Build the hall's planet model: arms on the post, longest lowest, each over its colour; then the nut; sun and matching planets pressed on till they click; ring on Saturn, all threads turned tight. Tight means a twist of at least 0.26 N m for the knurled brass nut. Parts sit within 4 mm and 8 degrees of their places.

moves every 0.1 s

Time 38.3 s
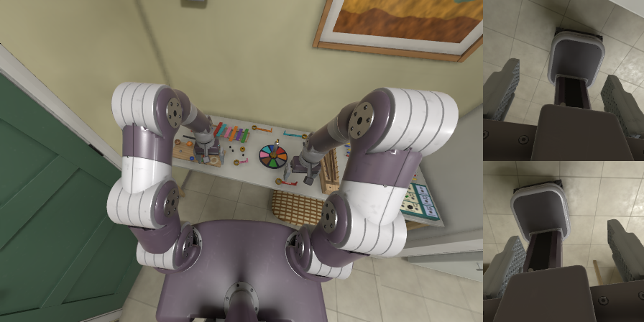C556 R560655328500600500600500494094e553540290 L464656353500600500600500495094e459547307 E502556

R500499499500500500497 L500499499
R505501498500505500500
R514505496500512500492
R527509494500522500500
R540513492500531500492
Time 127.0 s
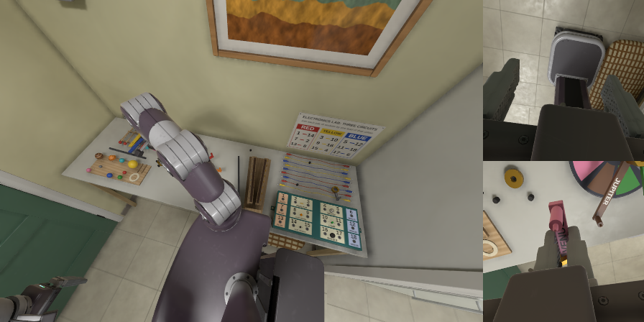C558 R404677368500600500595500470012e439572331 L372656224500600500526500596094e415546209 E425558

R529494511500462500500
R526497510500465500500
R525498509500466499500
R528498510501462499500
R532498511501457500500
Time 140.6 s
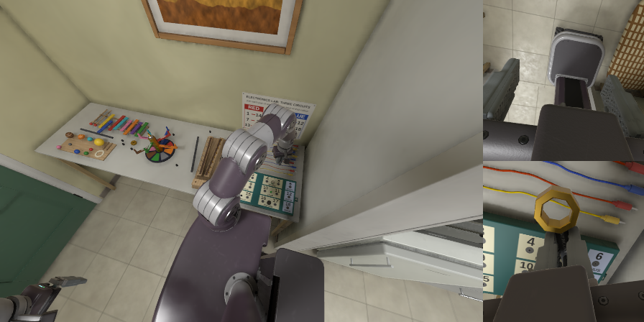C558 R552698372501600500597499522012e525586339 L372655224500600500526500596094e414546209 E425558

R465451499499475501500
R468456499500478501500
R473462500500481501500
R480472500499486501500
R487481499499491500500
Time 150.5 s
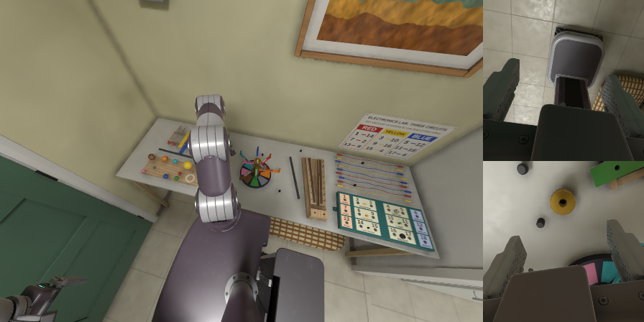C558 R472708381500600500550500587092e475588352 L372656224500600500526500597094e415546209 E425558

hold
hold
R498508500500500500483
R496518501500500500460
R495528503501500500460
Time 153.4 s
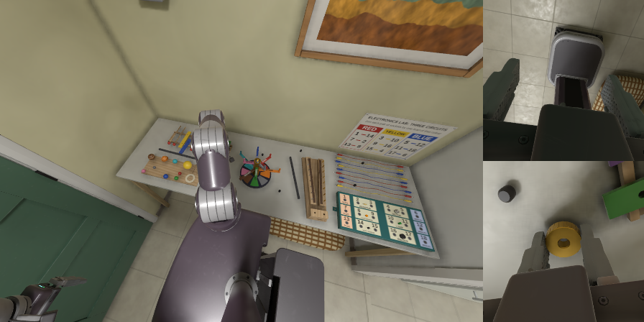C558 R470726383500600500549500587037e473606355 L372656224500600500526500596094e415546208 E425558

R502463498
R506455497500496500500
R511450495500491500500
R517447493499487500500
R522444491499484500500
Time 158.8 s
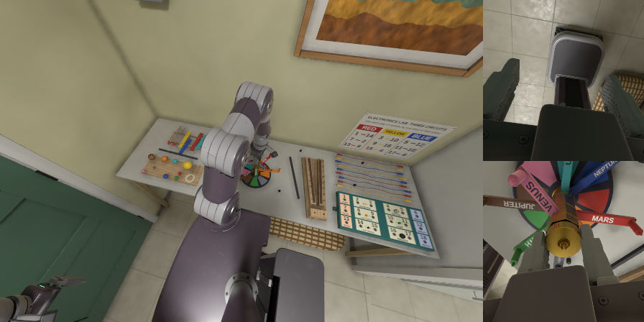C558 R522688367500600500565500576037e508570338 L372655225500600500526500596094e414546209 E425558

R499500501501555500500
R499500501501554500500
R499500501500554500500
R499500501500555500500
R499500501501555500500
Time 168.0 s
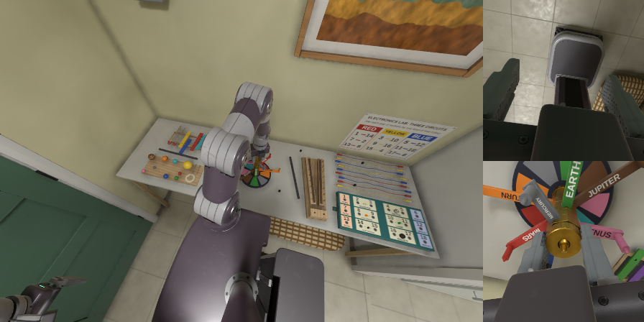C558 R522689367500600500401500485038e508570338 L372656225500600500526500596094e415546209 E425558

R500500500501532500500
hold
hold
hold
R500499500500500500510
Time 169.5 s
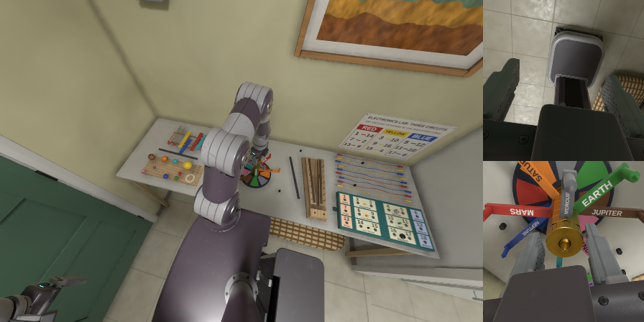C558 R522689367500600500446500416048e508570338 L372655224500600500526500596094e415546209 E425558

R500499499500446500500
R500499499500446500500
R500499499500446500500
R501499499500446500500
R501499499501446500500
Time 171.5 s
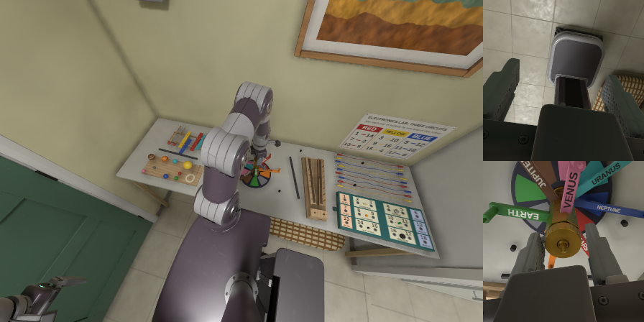C558 R522689367500600500468500595048e508570338 L372655224500600500526500596094e415546209 E425558

R500499499500446500500
R501499499500458500486
R500499499500480500500
R500499499
hold
hold
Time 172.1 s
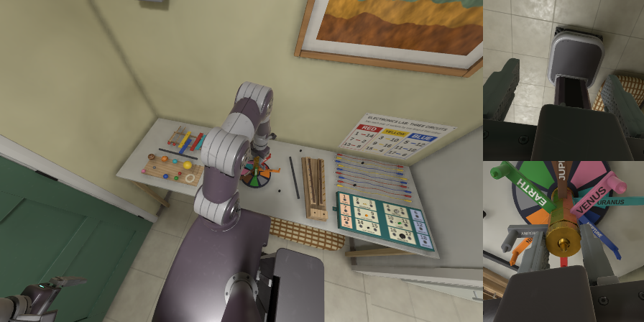C558 R522689367500600500428500569037e508570338 L372655224500600500526500596094e414546209 E425558

hold
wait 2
R500499499500522500500
R500499499500545500500
R499499499500553500500
R499499500500553500500
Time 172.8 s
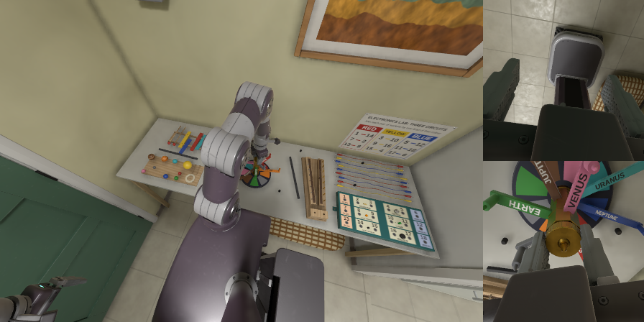C558 R522689367500600500463500593037e508570338 L372655224500600500526500596094e414546209 E425558

R499499500500554500500
R499499500500554500500
R499499500500554500500
R499499500500554500500
R499499500500554500500
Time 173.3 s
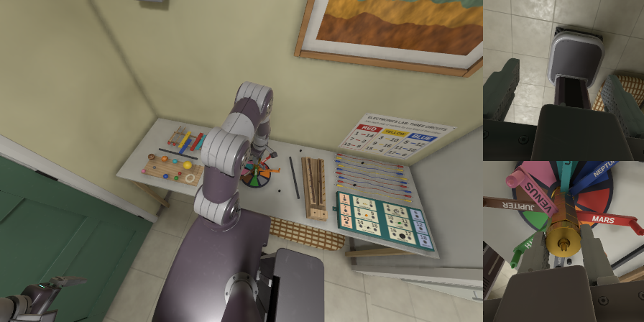C558 R522689367500600500566500575037e508570338 L372655225500600500526500596094e414546209 E425558

R499499501501554500500
R500499501501554500500
R500499501501554500500
R500499501501554500500
R500499501501554500500
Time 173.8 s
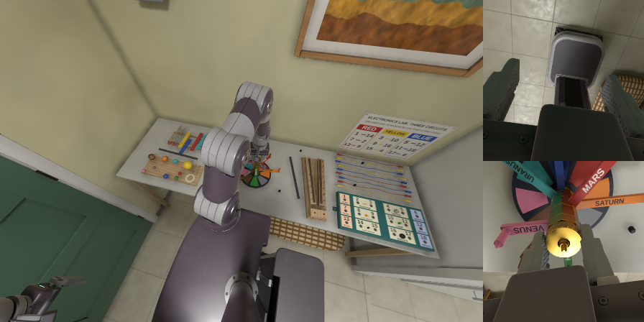C558 R522689367500600500599500484037e508570338 L372656225500600500526500596094e415546209 E425558

R500499501501554500500
R500499501501554500500
R501499501501554500500
R501499501501554500500
R501499501501554500500
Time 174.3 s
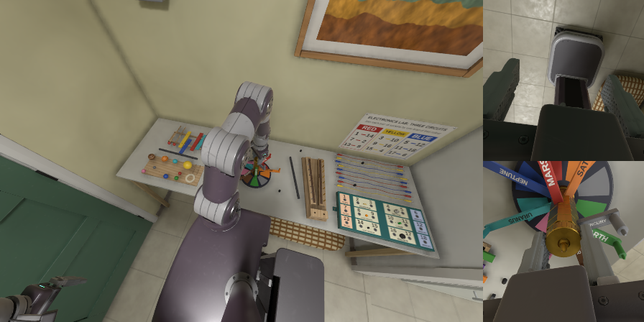C558 R522689367500600499539499408037e508570339 L372656225500600500526500596094e415546209 E425558

R501499500501554500500
R501499500501554500500
R501499500501554500500
R501499500501554500500
R501499500501554500500
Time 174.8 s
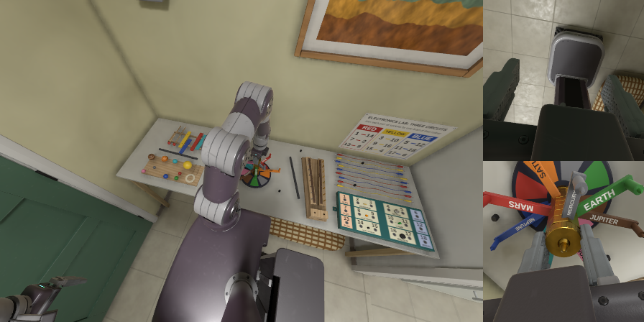C558 R522689367500600499442500418037e508570338 L372656224500600500526500596094e415546209 E425558

R501499500501554500500
R501499499501554500500
R501499499501554500500
R501499499501550500500
R500499499500532500500e498502497 Le500499500
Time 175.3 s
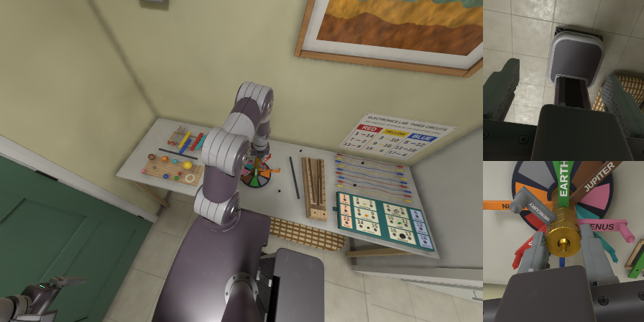C558 R522689367500600500400500503037e508570338 L372656224500600500526500596094e415546209 E425558

hold
R500499499
R500499499500500500500
R500499499500500500510
hold
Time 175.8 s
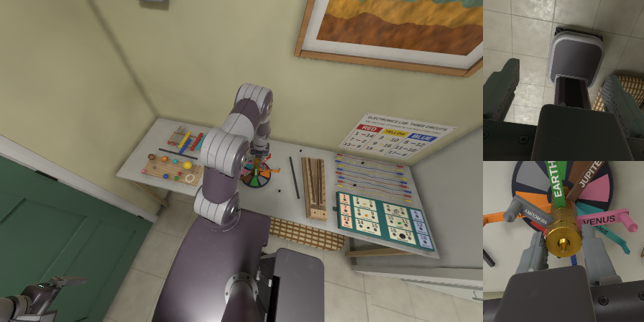C558 R522689367500600500401500513047e508571338 L372655224500600500526500596094e414546209 E425558

R500499499500496500500
R500499499500478500500
R500498499500458500500
R500498499501448500500
R500499499501446500500
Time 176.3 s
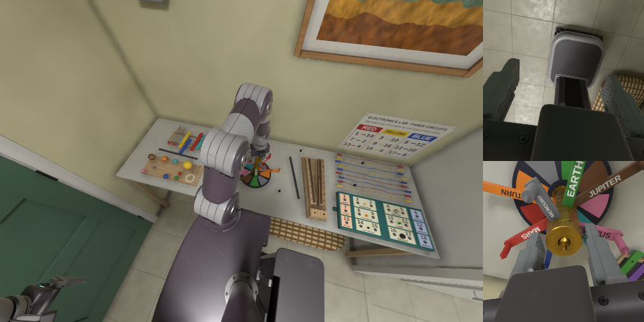C558 R522689367500600500408500462047e508570337 L372655224500600500526500596094e414546209 E425558

R500499498500446500500
R500499499500446499500
R500499499500446499500
R500499499500446500500
R500499499500446500500
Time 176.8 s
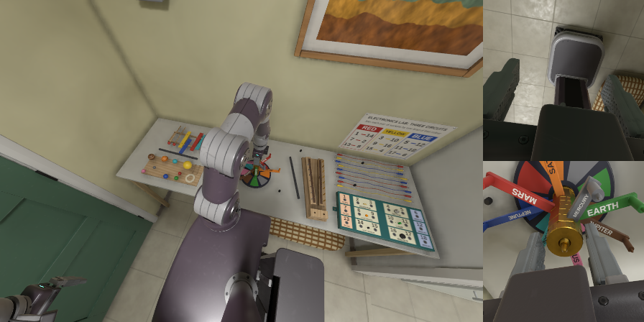C558 R522689367500600500483500401047e508570337 L372655224500600500526500596094e414546209 E425558

R500499499500446500500
R500499499500446500500
R500499499500446500500
R500499499500446500500
R500499499500446499500
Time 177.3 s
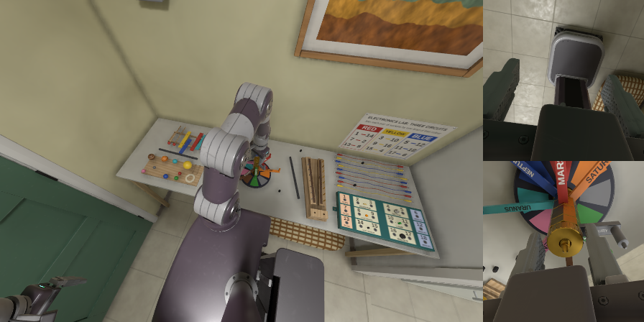C558 R522689367500600500575500433047e508570338 L372655224500600500526500596094e414546209 E425558

R501499499500446499500
R500499499500446500500
R500499499500446500500
R500499498500446500500
R500499498500446499500
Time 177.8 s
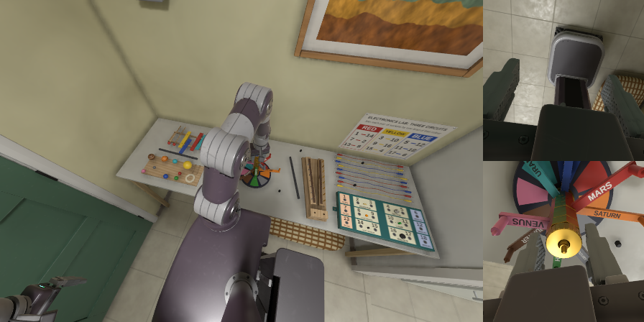C558 R522689367500600500596500528047e508570338 L372655224500600500526500596094e414546209 E425558

R500499499500446499500
R500499499500446500500
R500499499500446500500
R500500499500447500500
R500500499500446500500
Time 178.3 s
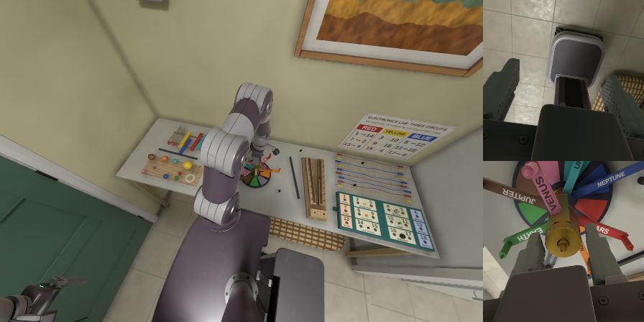C558 R522689367500600500537500593047e508570338 L372655224500600500526500596094e414546209 E425558

R500499499500446500500
R500499499501446499500
R500499499501446500500
R500499499500450500487
R501499499500469500500
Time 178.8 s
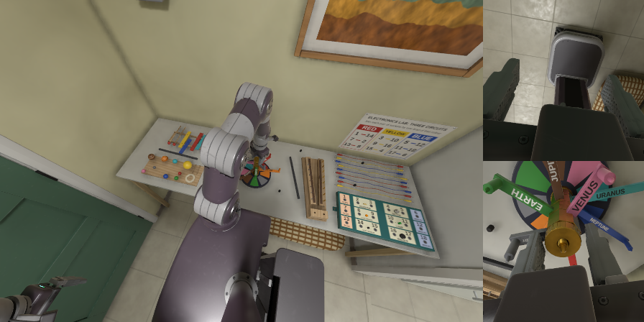C558 R522689367500600500435500576045e508570338 L372655224500600500526500596094e414546209 E425558

R500499499500489500500
hold
hold
hold
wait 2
R500499500501522500500
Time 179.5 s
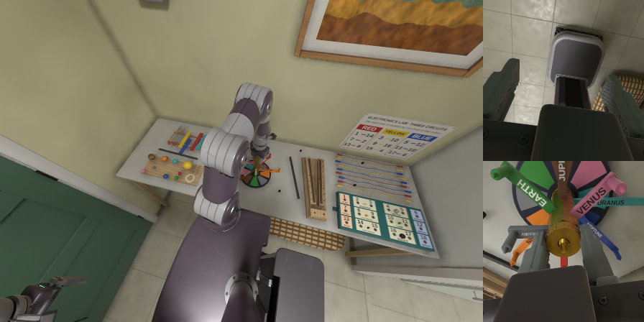C558 R522689367500600500428500569037e508570338 L372655225500600500526500596094e414546209 E425558

R500499500501545500500
R500499500500554500500
R500499500500555500500
R500499500501555500500
R500499500501554500500
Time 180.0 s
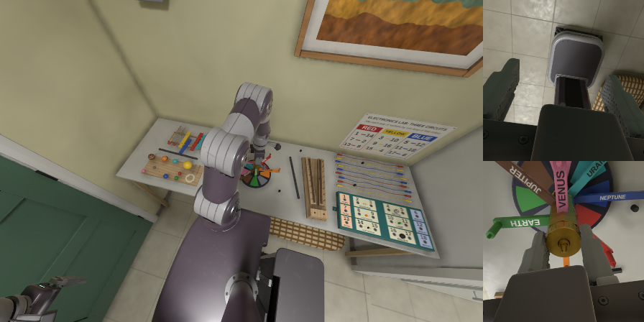C558 R522689367500600500512500599037e508570338 L372655225500600500526500596094e414546209 E425558

R500499500500554500500
R500499500500554500500
R500499500501554500500
R500499500501554500500
R500499500501554500500
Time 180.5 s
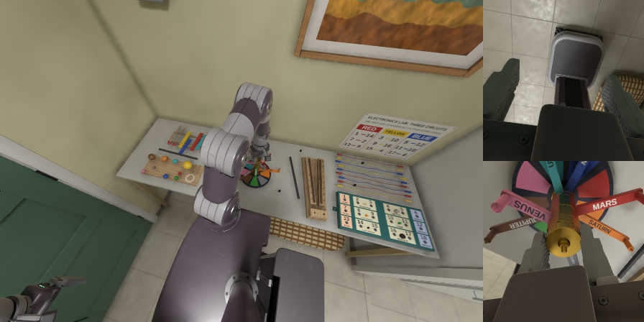C558 R522689367500600500590500543037e508570338 L372655224500600500526500596094e414546209 E425558

R500499500501552500500
R500499499500489500500
hold
hold
hold
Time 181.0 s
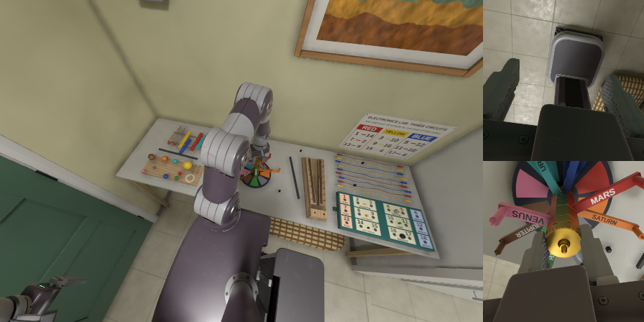C558 R522689367500600500594500533037e508570338 L372655224500600500526500596094e414546209 E425558

hold
R501501499500519500493
R501502499501535500500
R501502499501527500493
hold
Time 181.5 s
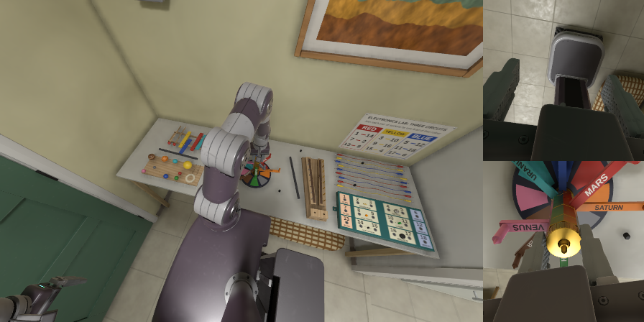C558 R522689367500600500600500503037e508571338 L372656225500600500526500596094e415546209 E425558

R501502499500504500500
hold
hold
R501501499
R500499499500503500513
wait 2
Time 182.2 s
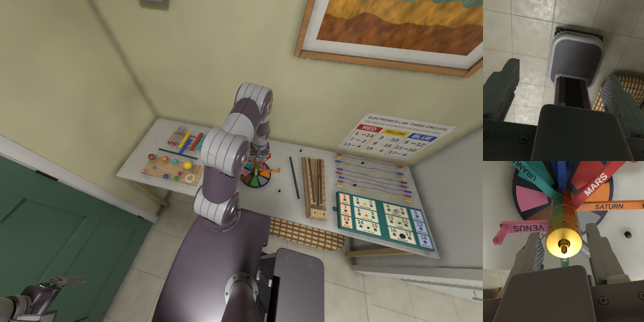C558 R522689367500600500600500501049e508570338 L372655224500600500526500596094e414546209 E425558

hold
R500497498
R500489499
R499479499500500500503
R496470499500499500500
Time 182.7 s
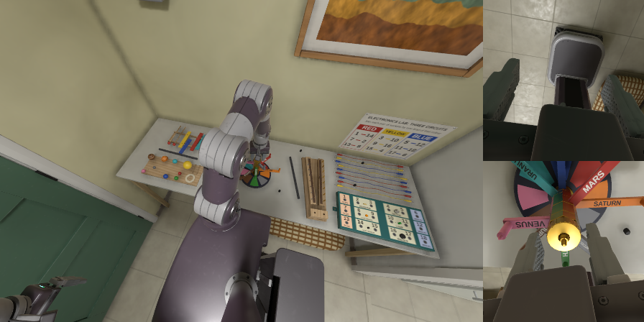C558 R522685367500600500600500500049e507567336 L372655224500600500526500596094e414546209 E425558

R491468499500498501517
R480479501500495501500
R467494503500493500518
R454506504500490500500
R445513505500488500508
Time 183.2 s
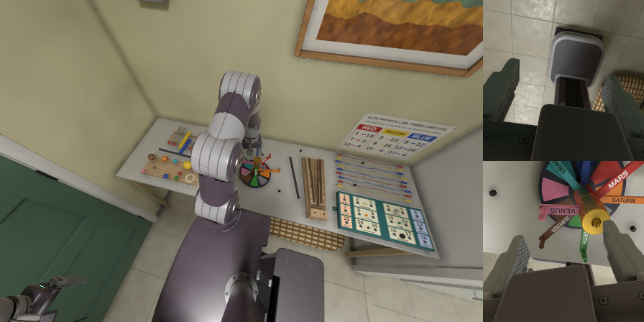C558 R508677368501600500599499510084e497561334 L372655225500600500526500596094e414546209 E425558

R440516504500487501500
R438516504500486501500
R439515504500486501500
R439516503500486501500
R439516504501486501500
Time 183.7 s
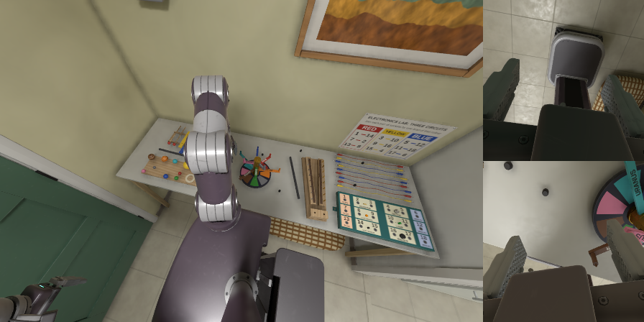C558 R476686371501600500594499535092e478567341 L372656224500600500526500597094e415546209 E425558

R438516504501486501500
R438516504500486501500
R438516503500486502500
R439516503500487502500
R440515504500487501500
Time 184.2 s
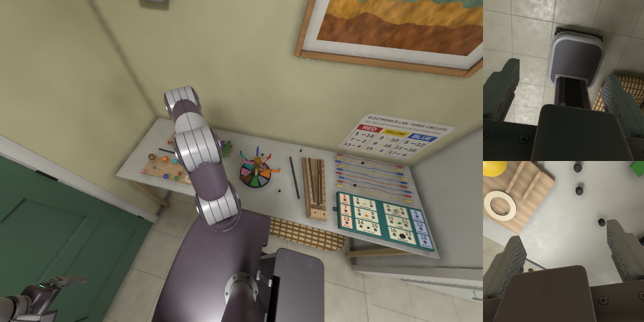C558 R444695375501600500582499557092e457577343 L372656224500600500526500596094e415546209 E425558

R444514503501487501500
R450513503501488502500
R463509502500491502500
R476506501500494501500
R488503500
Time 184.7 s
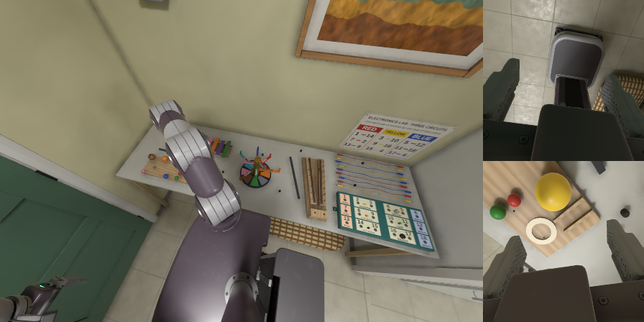C558 R422701377501600500571500571092e444588343 L373656224500600500526500596094e415546209 E425558

hold
hold
hold
hold
R496508501500500500488
